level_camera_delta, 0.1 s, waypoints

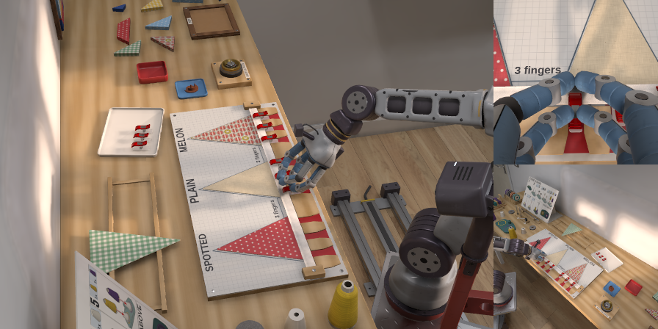R 103 1023 1113, -61 78 -13, -21 -1 98, 0, tips 18 -7 146, 18 7 146, -18 8 147, -18 -10 147. Base. Camera 1074, 0 66 75, 100 -1 0

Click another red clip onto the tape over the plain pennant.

R500498500500502500514t500492501i500509501m500507499r500496499 B500500500
